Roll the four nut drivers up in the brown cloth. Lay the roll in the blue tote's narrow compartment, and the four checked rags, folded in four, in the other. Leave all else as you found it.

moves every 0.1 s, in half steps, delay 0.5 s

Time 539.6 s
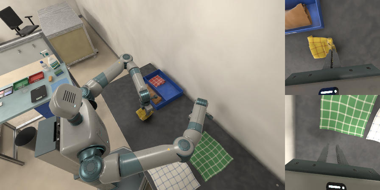C549 R563764386494600496418493443030e523685316 L475764419498600505551505414003e442675490

L530498440
L526500441504502501500
L525500442504500501500
L523502444504500501500
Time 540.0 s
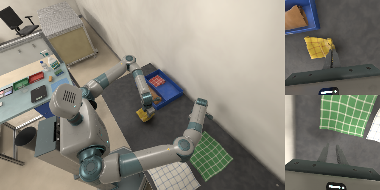C549 R563764386494600496418493443030e523685316 L480764412496600507551508414003e451675482

L523502444504500501500
L522504445506500503500
L520506444506500503500
L519508445506500503500
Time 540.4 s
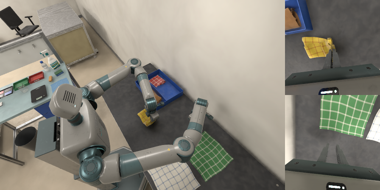C549 R563764386494600496418493443030e523685316 L486764402495599509551511414003e461676472

L519508445506500503500
L520510449506500503500e535504433
L519510454506500503500e530504437
L517514458507500501500
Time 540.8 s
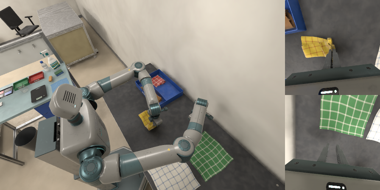C549 R563764386494600496418493443030e524685316 L490765392493599512551514415003e468677461

L516516459507500501500
L515522461507500501500
L515524461507502504500
L515524463507502504500
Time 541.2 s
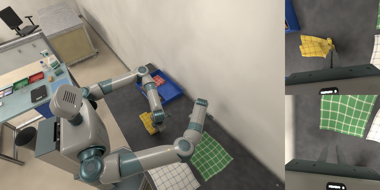C549 R563764386494600496418493443030e524686316 L494767383491598516550518416003e474678450

L515524466507500504500
L513522470
L512520475504500501500
L512518478504500501500
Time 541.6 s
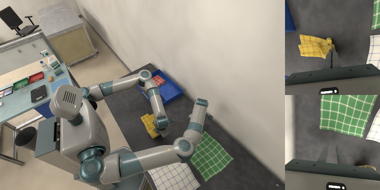C549 R563764386494600496418493443030e524686316 L497771376489597520550523416003e478681440

L509518480
L507514485503500500500
L504510490503500500500
hold
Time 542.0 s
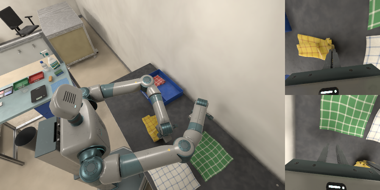C549 R563764386494600496418493443030e524686316 L500775371486596523549527417003e481685431

L499502499
hold
hold
hold
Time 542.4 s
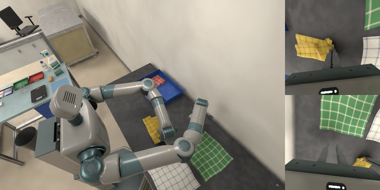C549 R563764386494600496418493443030e524686316 L501778368486596525549529418003e482687426

hold
hold
L497498503
hold
hold
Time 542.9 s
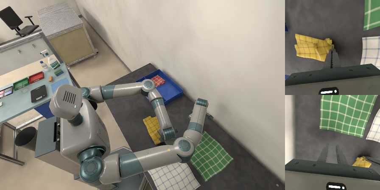C549 R563764386494600496418493443030e524686316 L502779368485596525549529418003e482687426

L497498503
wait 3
L499502499506500503500
L500506497510500507510
L499506496513500507509
L499502496511500506510
L499498499508500503500
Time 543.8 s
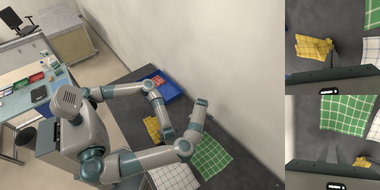C549 R563764386494600496418493443030e524686316 L501779368486596525549529418003e482687426

L500496497504500501504
hold
L499496499
L500498494
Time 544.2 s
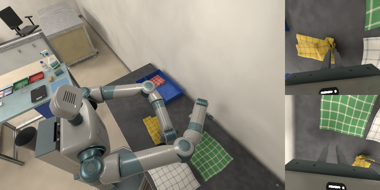C549 R563764386494600496418493443030e524686316 L502780368482594530548535420015e483688421

L502498490
L506498486499502499500
L509496480
L512496478496500499500
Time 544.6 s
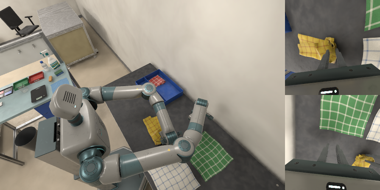C549 R563764386494600496418493443030e524686316 L502779367481593533548538421026e483688419

L513494476496500499500
L513494476494500497500
L514490472492500494500e502492490
L515482469486500491500
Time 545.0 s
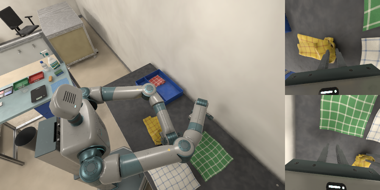C549 R563764386494600496418493443030e524686316 L503779365481593533547538420026e483689416

L516470468482500490500
L512458475476502487500
L507446487473504484503
L494434508470508484500
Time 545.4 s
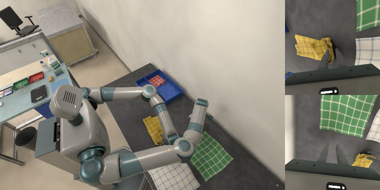C549 R563764386494600496418493443030e524686316 L506779361482594530548535419026e483689414

L483428525472514486504
L474428542475520488500
L467436555480526491500e469466611
L458454569487532496500e465470607
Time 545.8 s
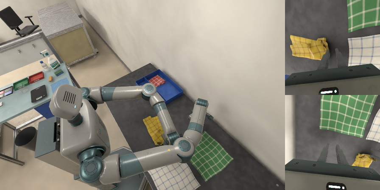C549 R563764386494600496418493443030e524686316 L508774356488597520549523416026e483685419

L451470579493538499500
L447484586499542501500
L447488588500544503500
L448490587501544501500
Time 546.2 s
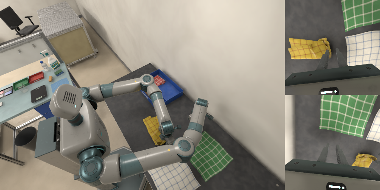C549 R563764386494600496418493443030e524685316 L506762360499600505542505410030e479678438

L448494587501544501500
L450494583501544501500
L450496583501542501500e447486574
L451496581501542501500
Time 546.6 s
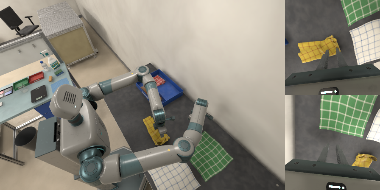C549 R563764386494600496418493443030e524686315 L498757373501600500521500402030e472675455

L452496580501542501500
L451496579501544501500
L452496577501544501500
L454500576501544501500
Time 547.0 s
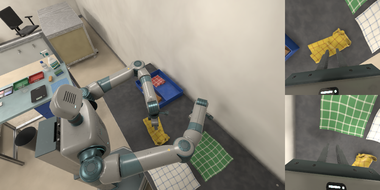C549 R563764386494600496418493443030e524686316 L489756388501600500495500400030e463673469

L457506576500542500500
L461512574500542500500
L464518575500542500500
L468526570501544501500
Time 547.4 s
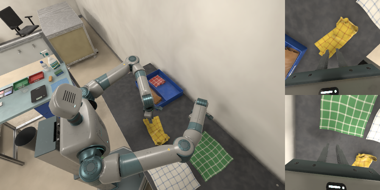C549 R563764386494600496418493443030e523685316 L481755402501600500469500405030e452671482

L471530568501542501500
L475526555501536501500e450508532
L481520541501528499500e462502524
L488510522501516499500
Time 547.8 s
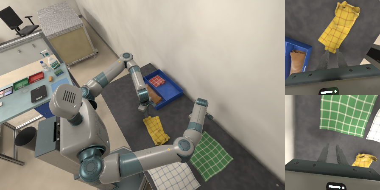C549 R563764386494600496418493443030e523685316 L474757415501600500446500416030e439672492

hold
L499500501
hold
hold
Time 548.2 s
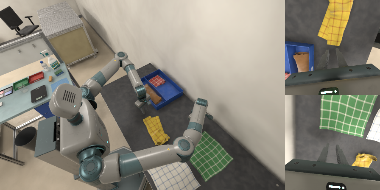C549 R563764386494600496418493443030e523686316 L469762427500600500428500431030e428673499

hold
hold
L499498496
hold
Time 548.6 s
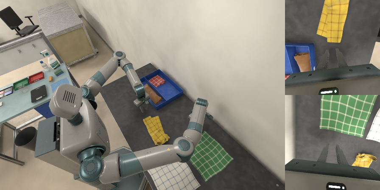C549 R563764386494600496418493443030e523686316 L469763429500600500424501435030e427673499

L500498494
hold
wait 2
R480494497500502500500 L493494510500502500500
R460490494501504499500 L486490525500504500503
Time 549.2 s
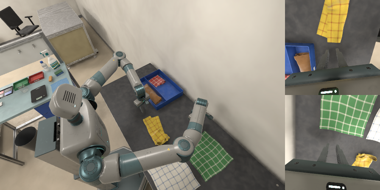C549 R563764386494600496418493443030e523686316 L469763429501600500424501435030e427673499

R432484494501506499500e508492456 L477484545500506500500
R410482496503508497500e509490452 L471482559500508500500
R397482500503508497500e508490462 L467480569500508500500
R391484506501508499500 L467480572501508501500
R391490514501506499500 L468482570501508501500
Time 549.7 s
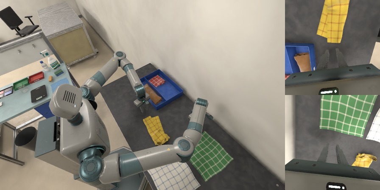C549 R562764386494600496418493444030e524685314 L468763429500600500424500435030e426673500

R392494519 L469484569501508501503
R395500527 L470486566500508500500
R396502534503500500500 L470488563500508500500
R398508541e494506540 L471490559501508499500
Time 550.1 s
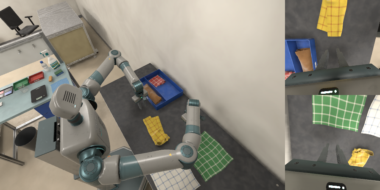C549 R547761386497600498415496447030e526683305 L464760440501600500421500438033e412671506

R402510546501500499500e491510551 L472492558503508500500
R403514550501500499500e488512559 L474492553503506500500
R407518551 L475492552501506501503
R410520554 L477492548500504500500
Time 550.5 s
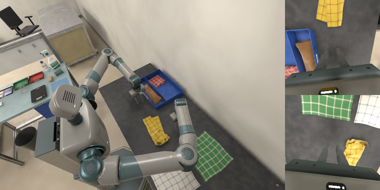C549 R529761390498600498414497449030e525684307 L458757452500600500418500442036e397670510

R410522557501500499500 L477492545500504500500
R412524558 L477494542500504500500
R414528558 L477494539
R423528556 L480496534
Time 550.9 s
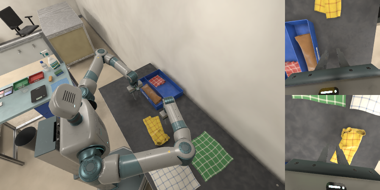C549 R512763398499600499414499449030e523686316 L454756462500600500416500446036e385670511

R430530552 L483496528
R441532546501500501500 L484498524
R449534539500500503500e470524555 L488498520
R454536536499500504500 L488498517
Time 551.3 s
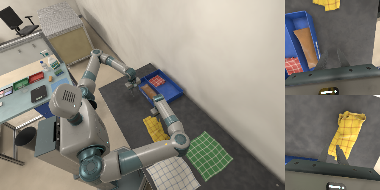C549 R497767408500600500414500449030e519690328 L450755470500600500414500448039e376671511

R459536532499500504500 L490498513
R466532528499500504500 L493498510
R474524519499500504500 L494498506
R486514511
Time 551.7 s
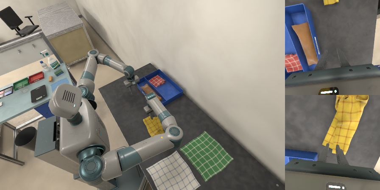C549 R485773417500600499414499449030e514695339 L447755475500600500414500449039e371672511

hold
hold
hold
hold
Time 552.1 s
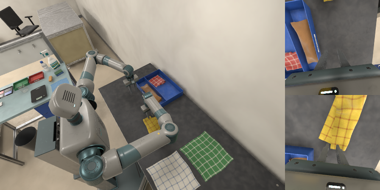C549 R478779422497600498414496449030e509699345 L445755478500600500414500449039e368672511

hold
L499498499
R501498499
hold
hold
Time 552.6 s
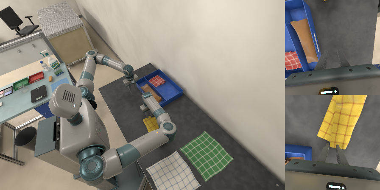C549 R477780424496600497414495449030e508700346 L445755478500600500414500449039e368672511

hold
R499506499
R497514500
R496522501
R496522501
hold
R499506499
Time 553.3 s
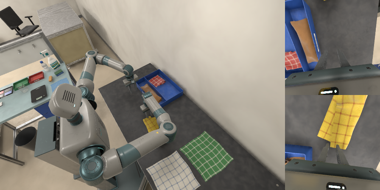C549 R478780424496600497414495449030e508700346 L445755478500600500414500449039e368672511

hold
hold
hold
hold
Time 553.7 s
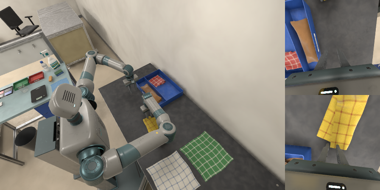C549 R477784424496600497414495449030e507702347 L445755478500600500414500449039e368672511

hold
R499502499
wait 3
R499504499
hold
R499502499
hold
R499502499501500499496
R497502497
R496502496501500499495
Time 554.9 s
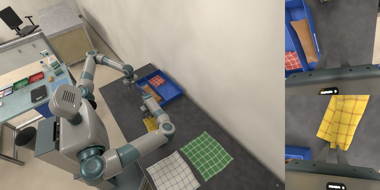C549 R477784424496600497414495449030e507702347 L445755478500600500414500449039e368672511

R494502494
R494504494501500501496
R493504493
R493502493501500501495
R490502493
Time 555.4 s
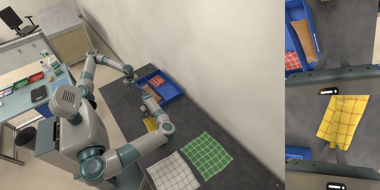C549 R477784424496600497414495449022e507702347 L445755478500600500414500449039e368672511

R492504494501500499497
R490504493
R490504493500500500497
R490502493
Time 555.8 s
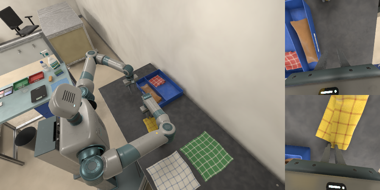C549 R476784424496600498414495449012e507702346 L445755478500600500414500449039e368672511

R493502493499500501495
R492502491
R492502491
hold
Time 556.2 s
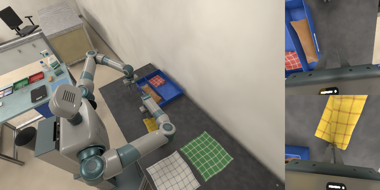C549 R475784423497600498414496449005e507702346 L445755478500600500414500449039e368672511

R494504494
hold
hold
hold
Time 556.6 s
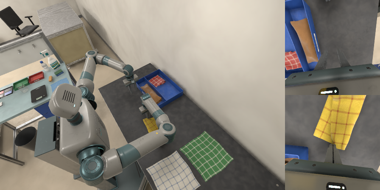C549 R474784423496600498414496449002e507703346 L445755478500600500414500449039e368672511

R496498496501500499500
R494494494
R493486496503500497500
R493478496504500496500 L497496497
R490470496504500493500
R489468494
R485464493503500494500
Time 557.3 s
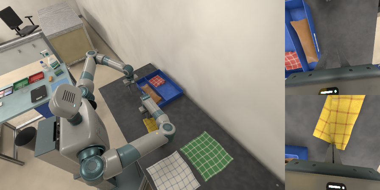C549 R474784422497600498414496449002e508702346 L445755478500600500414500449039e368672511

R482464493503500494500
R480462491503502494500
R477462491
R473464490501502496500
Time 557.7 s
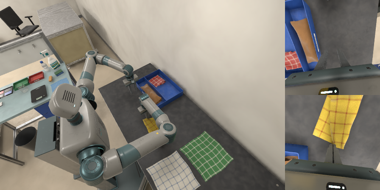C549 R473781422500600500414500449002e508700346 L445755478500600500414500449039e368672511

R472466488503502494500
R470470487504502493500
R469472485504502493500
R466474485503502494500
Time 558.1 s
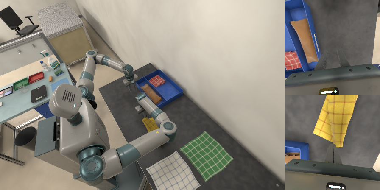C549 R470774421503600502413503450002e509697346 L445755478500600500414500449039e368672511

R465476487503502494500
R463478485504502493500
R463482485504502493500
R468486487
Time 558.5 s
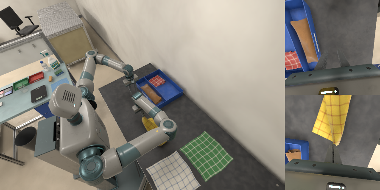C549 R465769419506600503413507451002e509694347 L445755478500600500414500449039e368672511

R476490490501500496500
R487494493
R493496496501500499500
hold
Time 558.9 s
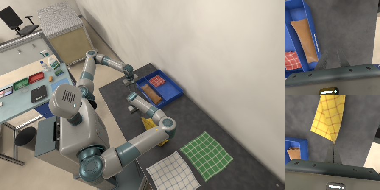C549 R459766417510599506413511452002e508692350 L445755478500600500414500449039e368672511

hold
hold
R494500494501502499500
R489504491504502496500
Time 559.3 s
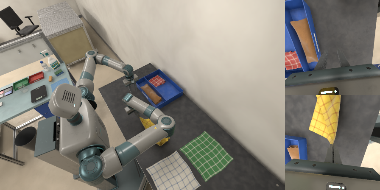C549 R456764416512599507413514452002e507692351 L445755478500600500414500449039e368672511

R480510486506504494500
R476514481506506492500e491506511
R475516480507506490500
R475518480507506490500
R473520481507506490500
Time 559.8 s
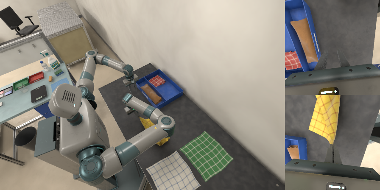C549 R455764415513599507413515453002e507692351 L445755478500600500414500449039e368672511

R475520483507508490500
R478522483509508489500
R480522483509508486500
R482522484509506486500
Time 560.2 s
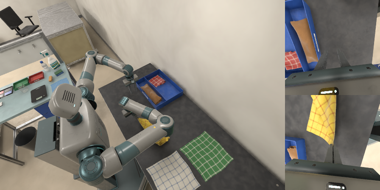C549 R451767413518598511412521457002e505694353 L445755478500600500414500449039e368672511

R480522486510506487500
R482522487510506487500
R485522487510506487500
R485520487510506487500
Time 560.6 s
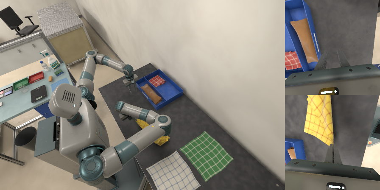C549 R448771410525596515412529462002e502697356 L445755478500600500414500449039e368672511

R486518489510506490500
R486518491509506492500
R489518491507504493500
R490514493506504494500
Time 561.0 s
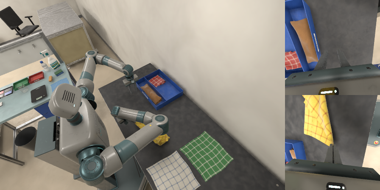C549 R445775408533593519413537467002e498701360 L445755478500600500414500449039e368672511

R493510493504502496500
R494504494503502497500
hold
hold
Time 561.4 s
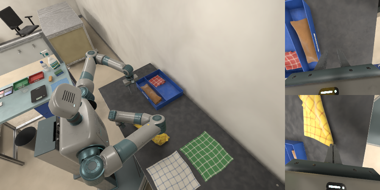C549 R443779407538590523414544472002e495705362 L445755478500600500414500449039e368672511

hold
hold
L509500483500502500500
L519502465e542492500
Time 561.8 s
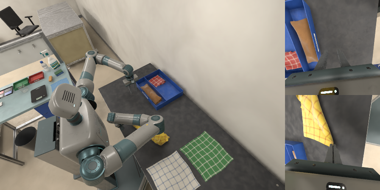C549 R442780406540588524415546474002e493707363 L445755478500600500414500449039e368672511

L536506440500504500500e572488502
L548508423501504499496
L555514410501506499500
L556518406500506500495
L553522406500506500500
L553524406500506500500e619508479
